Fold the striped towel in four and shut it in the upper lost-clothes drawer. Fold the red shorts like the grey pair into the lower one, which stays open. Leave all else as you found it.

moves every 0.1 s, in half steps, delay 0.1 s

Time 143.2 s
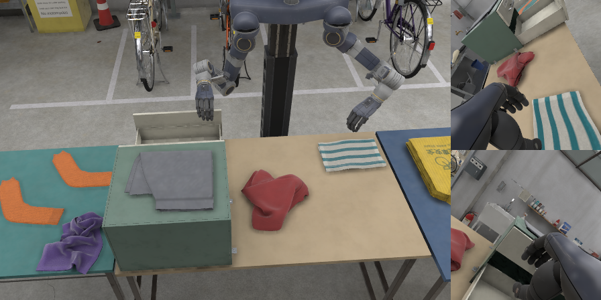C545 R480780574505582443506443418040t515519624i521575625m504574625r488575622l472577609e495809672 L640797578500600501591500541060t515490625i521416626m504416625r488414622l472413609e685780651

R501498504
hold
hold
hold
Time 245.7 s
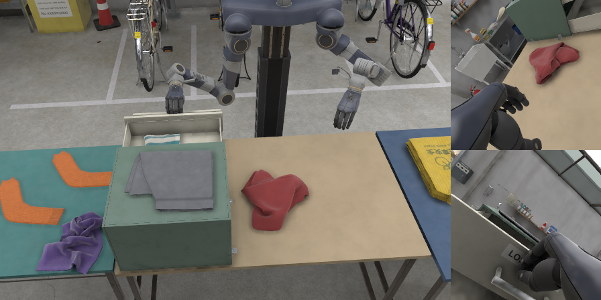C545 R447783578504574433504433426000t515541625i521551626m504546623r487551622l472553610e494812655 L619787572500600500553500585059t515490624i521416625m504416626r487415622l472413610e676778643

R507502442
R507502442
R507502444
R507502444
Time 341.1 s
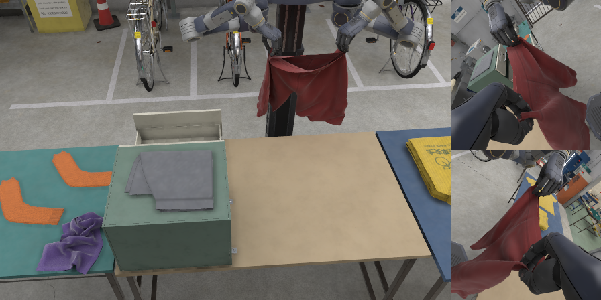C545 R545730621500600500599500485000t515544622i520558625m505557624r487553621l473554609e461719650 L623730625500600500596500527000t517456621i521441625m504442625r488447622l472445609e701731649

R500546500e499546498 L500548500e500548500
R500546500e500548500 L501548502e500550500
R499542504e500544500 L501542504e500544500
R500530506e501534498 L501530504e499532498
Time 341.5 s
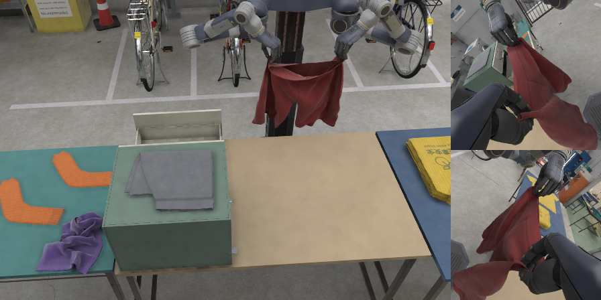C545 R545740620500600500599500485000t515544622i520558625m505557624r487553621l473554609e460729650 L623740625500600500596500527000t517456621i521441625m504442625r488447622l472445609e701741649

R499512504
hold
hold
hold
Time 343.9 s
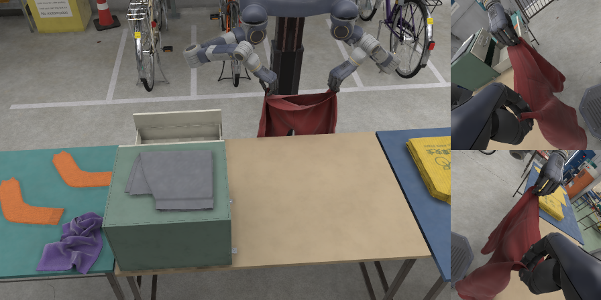C545 R545785622500600500599500485000t515544622i520558625m505557624r487553622l473554609e461762665 L624785627500600500596500527000t517456621i521441625m504442625r488447622l472445609e695781670

R500554492e509530516 L502554491e478534533
R501552489e510526514 L501554489e478530531
R499552488e510524514 L503554489e477526529
R499550490e509522510 L503550489e480524524
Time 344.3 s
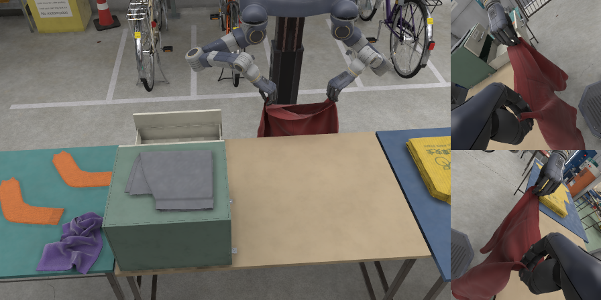C545 R545797620500600500599500485000t515544622i520558625m505557624r487553622l473554609e463769669 L624797625500600500596500527000t517456621i521441625m504442625r488447622l472445609e690788678

R501546489 L501544489e483518519
R501536489 L501536489e487512514
R500526492 L502526493
R499514498 L501514498
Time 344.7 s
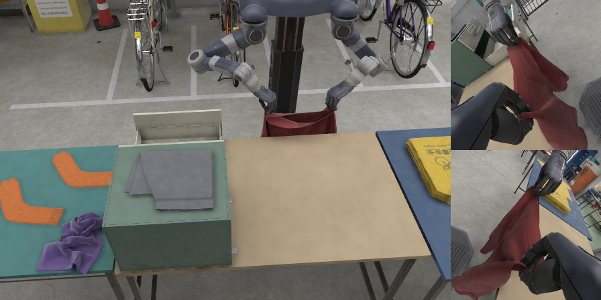C545 R545807617500600500599500485000t515544622i520558625m505557624r487553622l473554609e465773670 L624807622500600500596500527000t517456621i521441625m504442625r488447622l472445609e686792682

hold
hold
hold
hold
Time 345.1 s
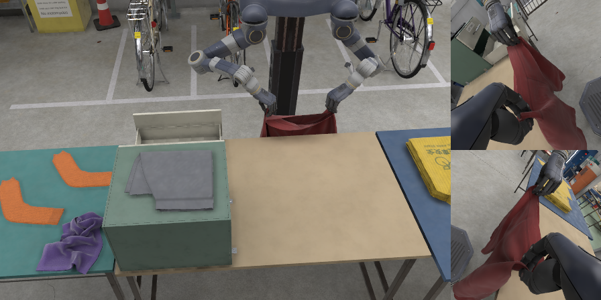C545 R545809617500600500599500485000t515544622i520558625m505557624r487553622l473554609e465774671 L624809621500600500596500527000t517456621i521441625m504442625r488447622l472445609e685793683

L501500502
hold
hold
hold
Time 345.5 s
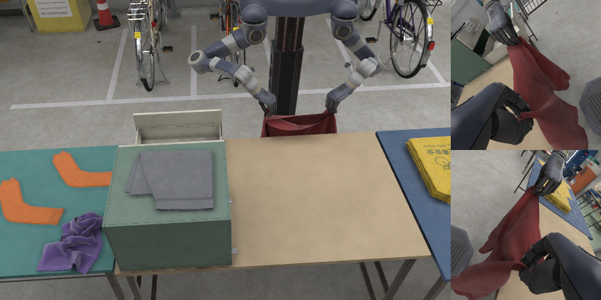C545 R545809617500600500599500485000t515544622i520558625m505557624r487553622l473554609e465774671 L624810621500600500596500527000t517456621i521441625m504442625r488447622l472445609e685793683

hold
hold
hold
hold
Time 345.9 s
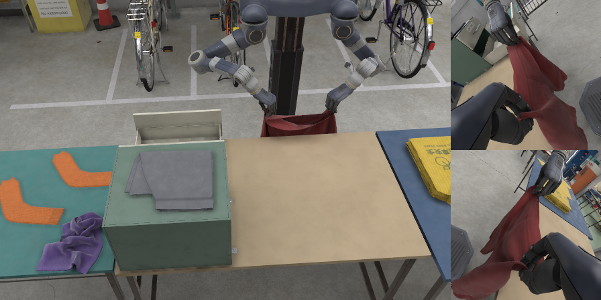C545 R545809617500600500599500485000t515544622i520558625m505557624r487553622l473554609e465774671 L624809621500600500596500527000t517456621i521441625m504442625r488447622l472445609e685793683

hold
R500506500 L501506502
R500516500 L502516501500502500500
R499526498500498500500 L502526499
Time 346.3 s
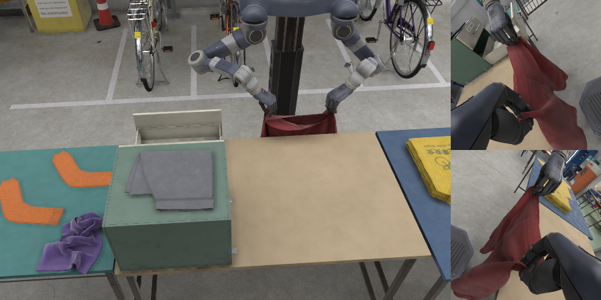C545 R545810617500600500599500485000t515544622i520558625m505557624r487553622l473554609e466775671 L624811621500600500596500526000t517456621i521441625m504442625r488447622l472445609e685794684

R499532496 L501532496
R498538494500498500500 L502536493498502501500
R499540490 L502538491
R501538487500498500500 L503538487500502500500
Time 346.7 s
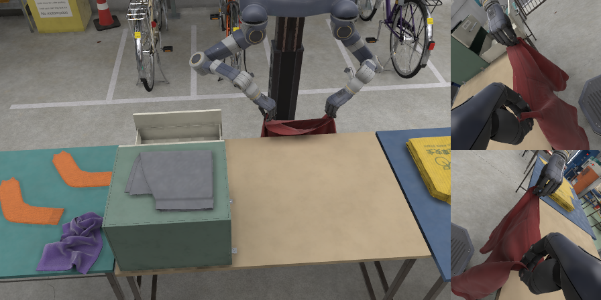C545 R544817615500600500599500486000t515544622i520558625m505557624r487553622l473554609e467777672 L624817620500600500597500525000t517456621i521441625m504442625r488447622l472445609e683795686

R500534485 L502536485
R500532484500498500500 L502532483499502498500
R501530481 L503530482
R500528479498498501500 L503528481498502501500
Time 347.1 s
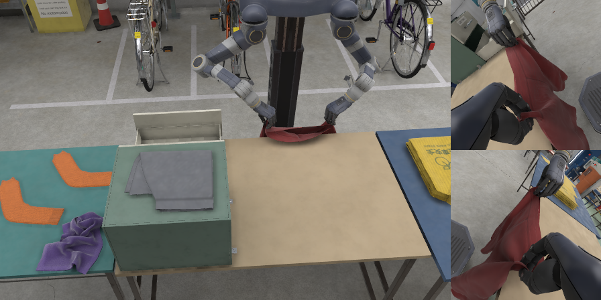C545 R545825612500600501599500488000t515544622i520558625m505557624r487553622l473554609e469780670 L625826617500600500597500523000t517456621i521441625m504442625r488447622l472445609e681796686

R500526477498498501500 L504526478
R500524471500498500500 L505524472500502500500
R501522466500498500500 L503524466500504500500
R502520464500496500500 L504520462
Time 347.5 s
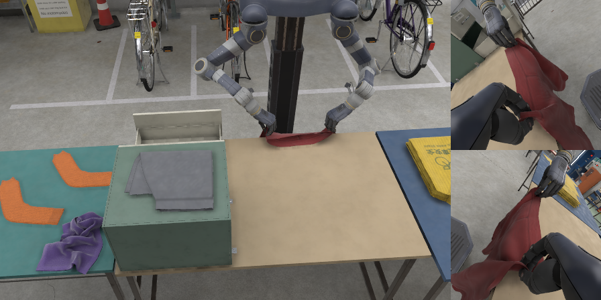C545 R545832606500600500599500490000t515544622i520558625m505557624r487553622l473554609e471782666 L625832611500600500598500522000t517456621i521441625m504442625r488447622l472445609e681797682

R502516462e509500464 L504516462498502501500
R502512462e509498464 L504512463
R502508462498500499500e509498466 L504508463
R502506462 L504506462
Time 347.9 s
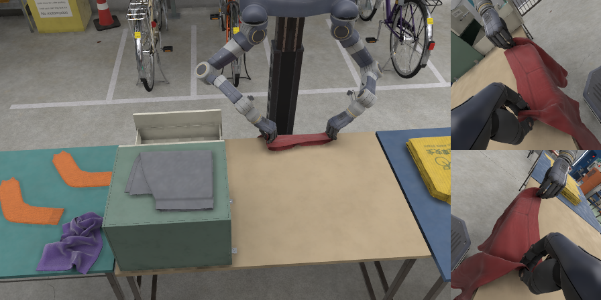C545 R545836597500600501600500492000t515544622i521558625m505557624r487553622l473554609e474782656 L626836601500600500598500520000t517456621i521441625m504442625r488447622l472445609e681796672

R502506462 L504506462
R502506462 L502506462
R503504460 L504504462
R503502460 L503504460
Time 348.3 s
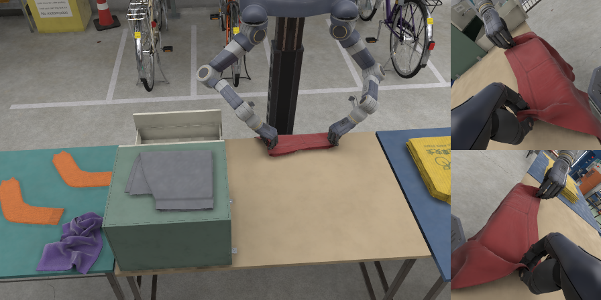C545 R546838589500600500600500492000t515544622i521558625m505557624r487553622l473554609e476782651 L626838594500600500598500520000t517456621i521441625m504442625r488447622l472445609e681794666

R501502460 L503502460e503480458
R502502462 L502502462
R503500466 L503500466
R501500475 L501500475
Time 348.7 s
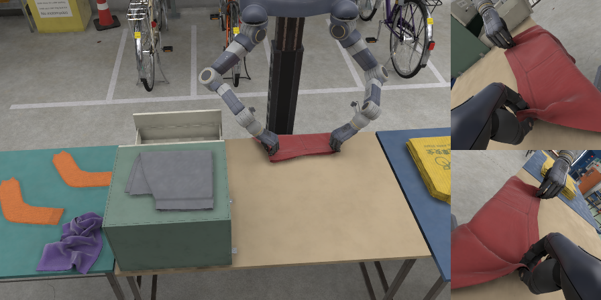C545 R546838580500600500600500492000t515544622i521558625m505557624r487552622l473554609e480781644 L627838585500600500598500520000t517456621i521441625m504442625r488447622l472445609e681791658

R500498484 L502498483
R500498492 L502498493
hold
hold
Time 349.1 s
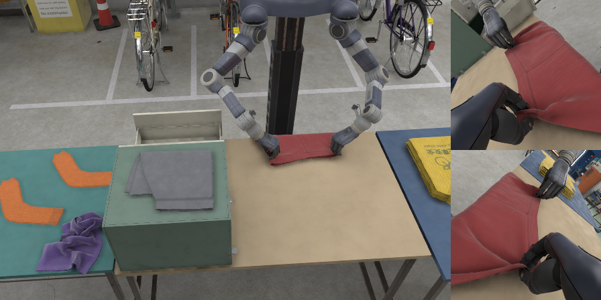C545 R546839576500600500600500492000t515544622i521558625m505557624r487552622l473554609e482781640 L627839580500600500598500520000t517456621i521441625m504442625r488447622l472445609e680789654

L500500500
R501500502
hold
hold
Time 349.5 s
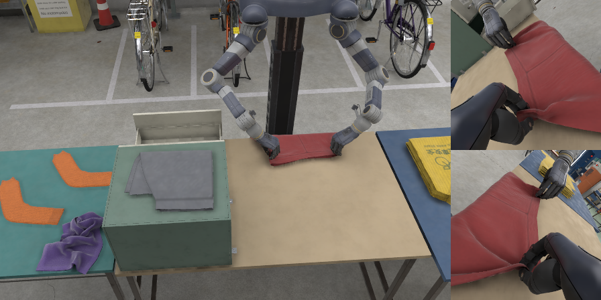C545 R546839575500600500600500492000t515544622i521558625m505557624r487552622l473554609e482781640 L627839580500600500598500520000t517456621i521441625m504442625r488447622l472445609e680789654

hold
hold
hold
hold
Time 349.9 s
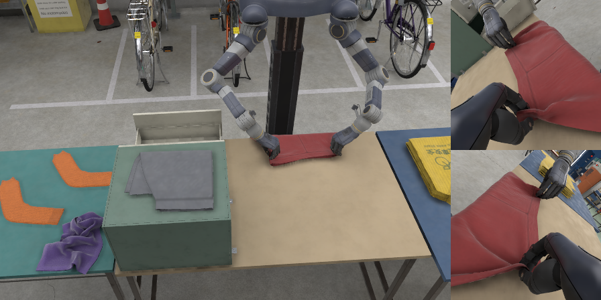C545 R546839575500600500600500492000t515544622i521558625m505557624r487552622l473554609e482781640 L627839580500600500598500520000t517456621i521441625m504442625r488447622l472445609e680789654

hold
hold
hold
hold
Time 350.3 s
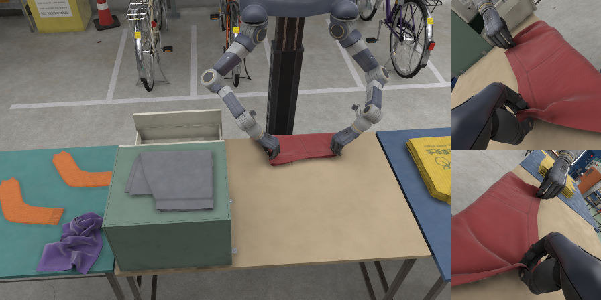C545 R546839575500600500600500492000t515544622i521558625m505557624r487552622l473554609e482781640 L627839580500600500598500520000t517456621i521441625m504442625r488447622l472445609e680789654

hold
hold
hold
hold
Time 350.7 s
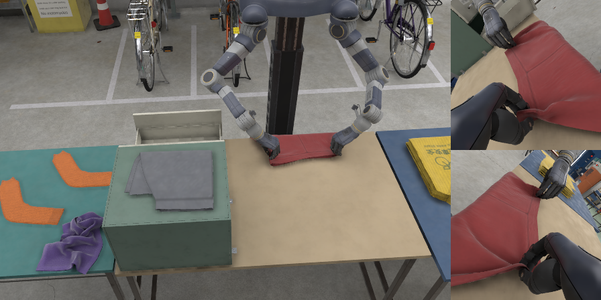C545 R546839575500600500600500492000t515544622i521558625m505557624r487552622l473554609e482781640 L627839580500600500598500520000t517456621i521441625m504442625r488447622l472445609e680789654

hold
hold
hold
hold
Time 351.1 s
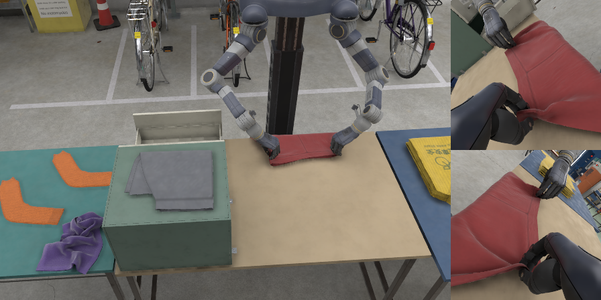C545 R546839575500600500600500492000t515544622i521558625m505557624r487552622l473554609e482781640 L627839580500600500598500520000t517456621i521441625m504442625r488447622l472445609e680789654

hold
hold
hold
hold
Re498492492
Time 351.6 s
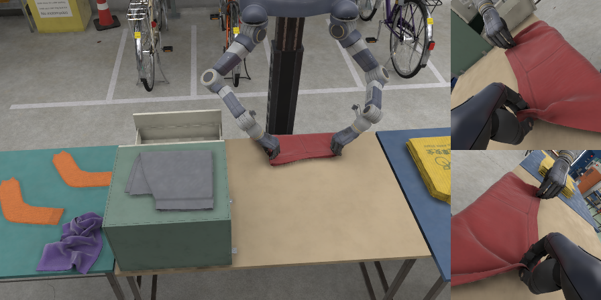C545 R546839575500600500600500492000t515544622i521558625m505557624r487552622l473554609e482781640 L627839580500600500598500520000t517456621i521441625m504442625r488447622l472445609e680789654

Re490474486
Re481454478 L501498502
Re480444472
Re486444471
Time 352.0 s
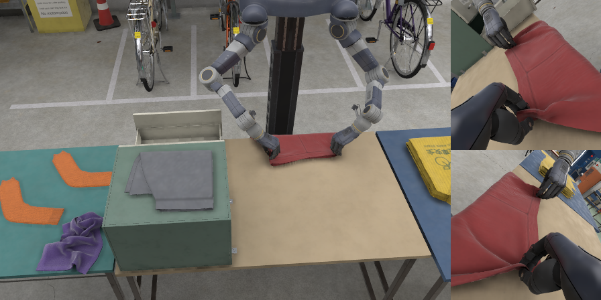C545 R546839575500600500600500492000t515544622i521558625m505557624r487552622l473554609e478772637 L627839580500600500598500520000t517456621i521441625m504442625r488447622l472445609e680789654

Re490442472
Re494442471
Re499450473
hold
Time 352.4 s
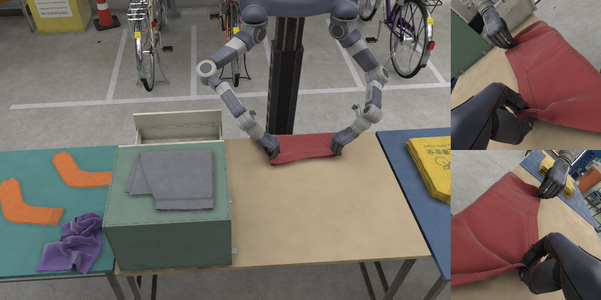C545 R546839575500600500600500492000t515544622i521558625m505557624r487552622l473554609e476762632 L627839580500600500598500520000t517456621i521441625m504442625r488447622l472445609e680789654

hold
hold
hold
hold
B505500500
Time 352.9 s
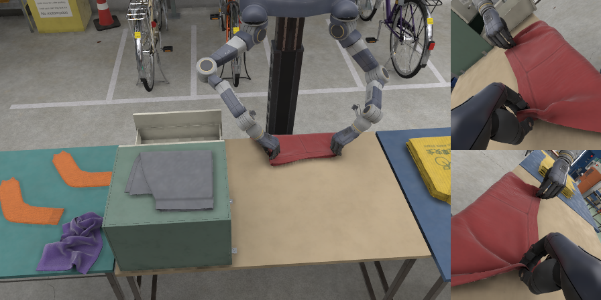C545 R546839575500600500600500492000t515544622i521558625m505557624r487552622l473554609e476759631 L627839580500600500598500520000t517456621i521441625m504442625r488447622l472445609e680789654

B516500500
B528500500
B538501501
B545501501
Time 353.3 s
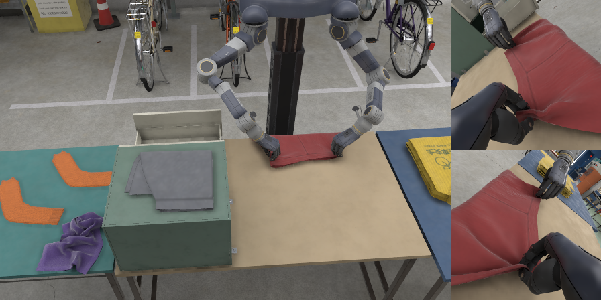C545 R547838570500600499600500492000t515544622i521558625m505557624r487552622l473554609e476759624 L627838575500600499598501520000t517456621i521441625m504442625r488447622l472445609e681789647

B548501501
B547500500
B542500500
B535500500
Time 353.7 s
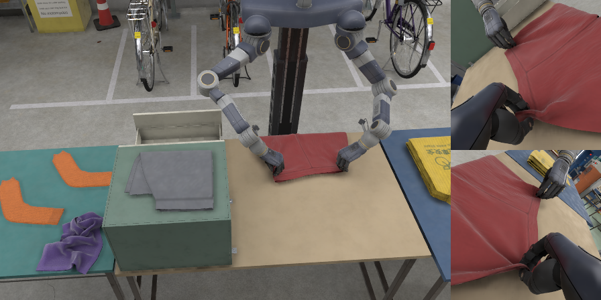C545 R549839548500600500600500492000t515544622i521558625m505557624r487552622l473554609e478759604 L629839553500600500598500520000t517456621i521441625m504442625r488447622l472445609e682789627

B526501501
B515500500
hold
hold
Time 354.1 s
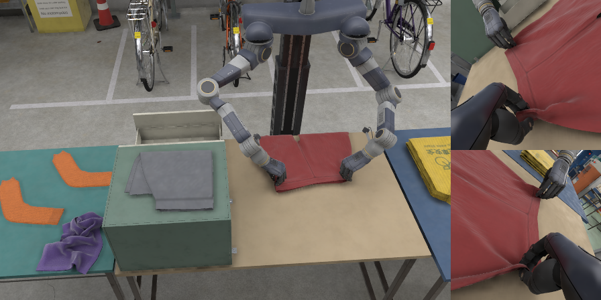C545 R549839536500600500600500492000t515544622i521558625m505557624r487552622l473554609e478759592 L630839541500600500598500520000t517456621i521441625m504442625r488447622l472445609e683790616

hold
hold
hold
hold
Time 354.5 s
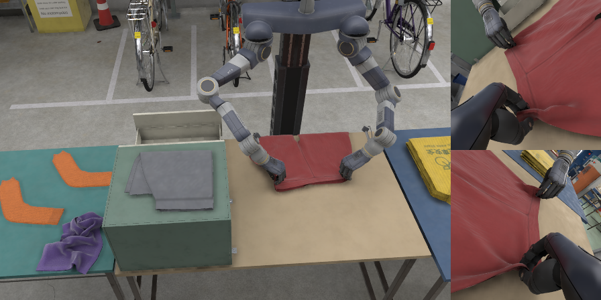C545 R549838537500600499600500492000t515544622i521558625m505557624r487552622l473554609e478759592 L630838542500600499598500520000t517456621i521441625m504442625r488447622l472445609e683789616

hold
hold
hold
hold
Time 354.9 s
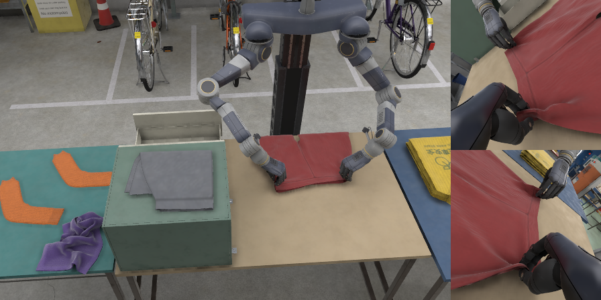C545 R549839537500600500600500492000t515544622i521558625m505557624r487552622l473554609e479759592 L630839542500600500598500520000t517456621i521441625m504442625r488447622l472445609e683789616

hold
hold
hold
hold
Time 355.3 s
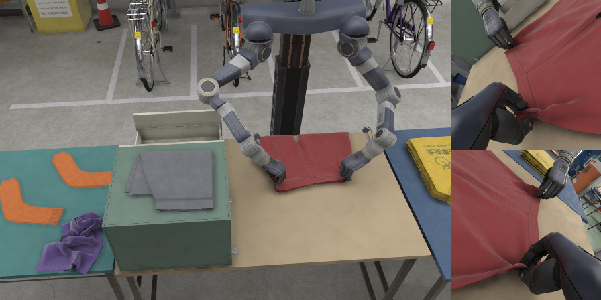C545 R549839537500600500600500492000t515544622i521558625m505557624r487552622l473554609e479759592 L630839542500600500598500520000t517456621i521441625m504442625r488447622l472445609e683789616

hold
hold
hold
hold
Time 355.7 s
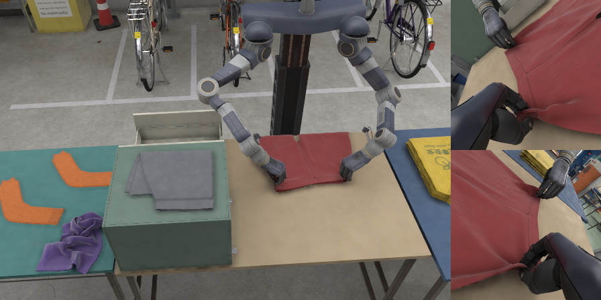C545 R549839537500600500600500492000t515544622i521558625m505557624r487552622l473554609e479759592 L630839542500600500598500520000t517456621i521441625m504442625r488447622l472445609e683789616

hold
hold
hold
hold
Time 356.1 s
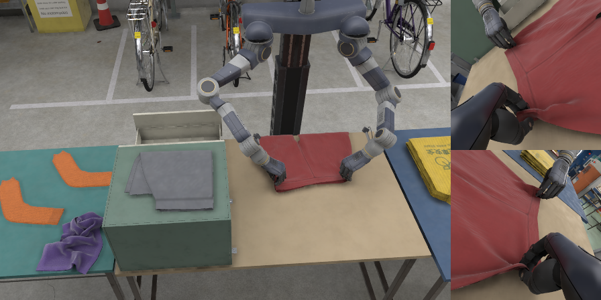C545 R549839537500600500600500492000t515544622i521558625m505557624r487552622l473554609e479759592 L630839542500600500598500520000t517456621i521441625m504442625r488447622l472445609e683789616

hold
hold
hold
hold
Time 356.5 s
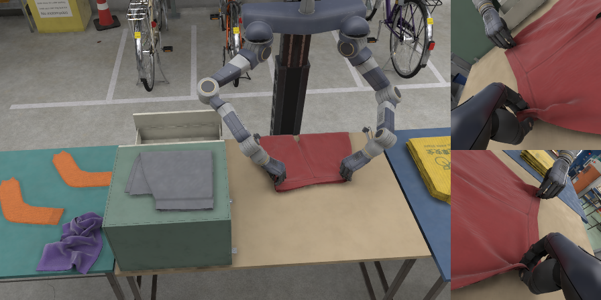C545 R549839537500600500600500492000t515544622i521558625m505557624r487552622l473554609e479759592 L630839542500600500598500520000t517456621i521441625m504442625r488447622l472445609e683789616

hold
hold
hold
hold
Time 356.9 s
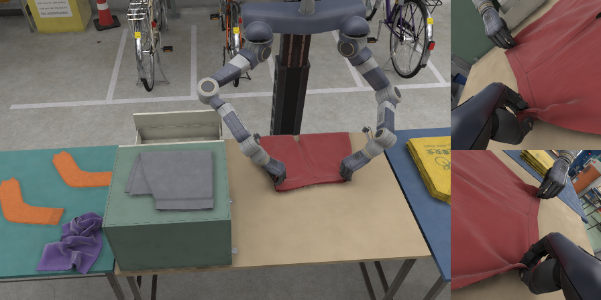C545 R549839537500600500600500492000t515544622i521558625m505557624r487552622l473554609e479759592 L630839542500600500598500520000t517456621i521441625m504442625r488447622l472445609e683789616

hold
hold
hold
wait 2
R500498494 L500498494
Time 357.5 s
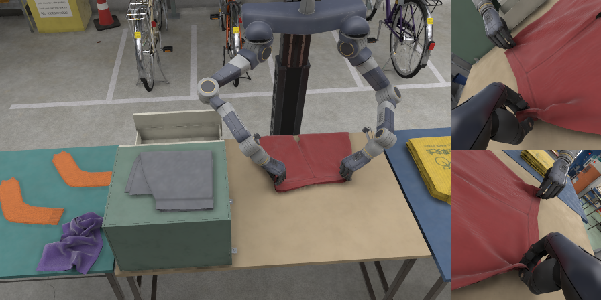C545 R549839537500600500600500492000t515544622i521558625m505557624r487552622l473554609e479759592 L630839542500600500598500520000t517456621i521441625m504442625r488447622l472445609e683789616

R502498485500502500500 L502498485500498500500
R504500476500504500500 L504498476
R504500468500504500500 L504500468500496500500
R504498462500504500500 L504500462
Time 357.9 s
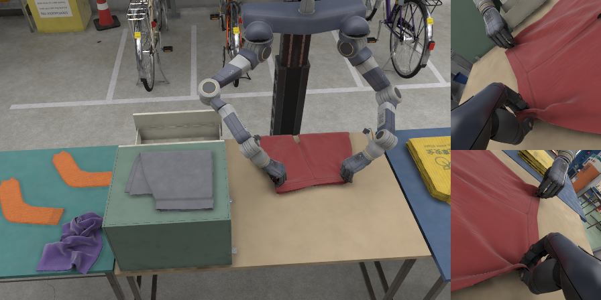C545 R550839534500600500600500491000t515544622i521558625m505557624r487552622l473554609e480760590 L630839538500600500598500521000t517456621i521441625m504442625r488447622l472445609e682788613

R503500460500506500500 L505500457500496500500
R503500458498506501500e528498474 L505500457498494499500
R503500458498504501500 L503500458498494499500
R503500458498504501500 L505500457500496500500
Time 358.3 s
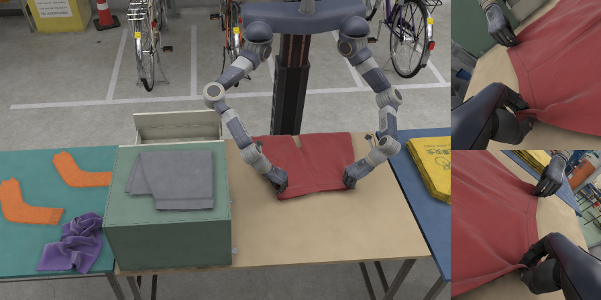C545 R550839524500600500599500487000t515544622i521558625m505557624r487552622l473554609e486761586 L631839529500600500597500524000t517456621i521441625m504442625r488447622l472445609e680785605

R503502460500506500500 L505502457500496500500
R503502458500506500500 L503502458
R503504460500506500500 L503504460500496500500
R502506464498506501500 L502504464498494501500
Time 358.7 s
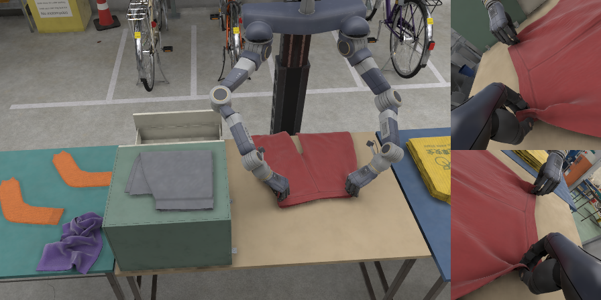C545 R551840515500600500599500483000t515544622i521558625m505557624r487552622l473554609e493762581 L631840519500600500596500527000t517456621i521441625m504442625r488447622l472445609e675781597

R502504468 L504506468
R501502475498502501500 L503504474
R502502483501502502500 L502502483499498498500
R500500492
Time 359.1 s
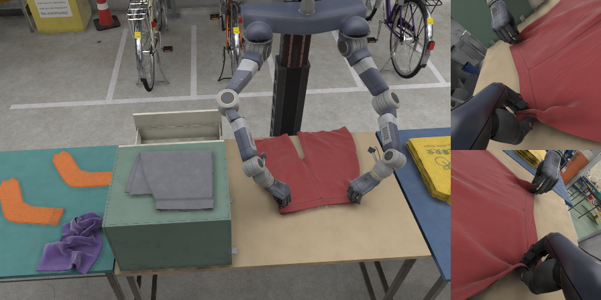C545 R551841507500600500598500481000t515544622i521558625m505557624r487553622l473554609e500763577 L632841511500600500596500529000t517456621i521441625m504442625r488447622l472445609e670778591

L500498500
hold
hold
hold
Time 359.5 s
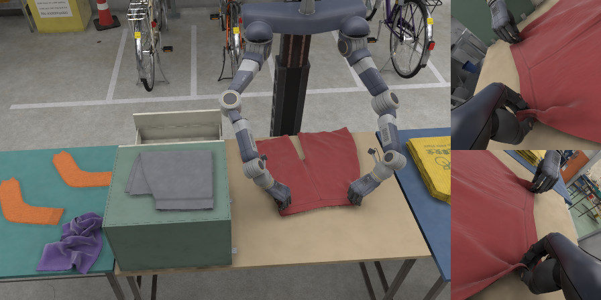C545 R551841506500600500598500480000t515544622i521558625m505557624r487553622l473554609e502763576 L632841510500600500595500530000t517456621i521441625m504442625r488447622l472445609e669777590

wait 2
L502500499501500502500
L503502497499498502500
L502504493499498502500
L504506491499496504500
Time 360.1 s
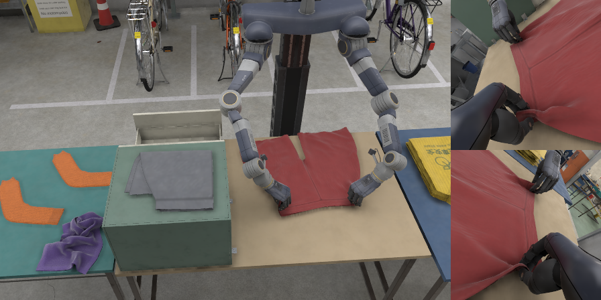C545 R551841506500600500598500480000t515544622i521558625m505557624r487553622l473554609e502763576 L632842509499600500595501530000t517456621i521441625m504442625r488447622l472445609e668777589

L503504487499496504500
L505504488497496505500
L504504491
L503504495
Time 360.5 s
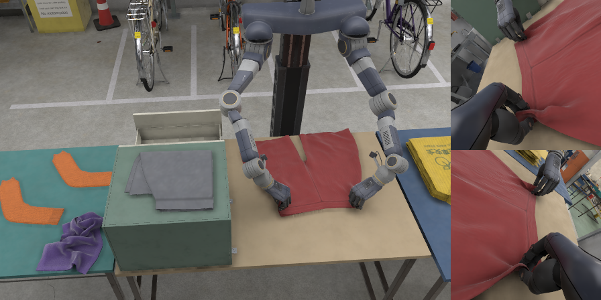C545 R551841506500600500598500480000t515544622i521558625m505557624r487553622l473554609e502763576 L633843506496600499594504533000t517456621i521441625m504442625r488447622l472445609e665776587

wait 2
Ri500488496
hold
Lt500488495
Rm500495498 L503502503t500494497i499508497m500504498r500498500l500498501
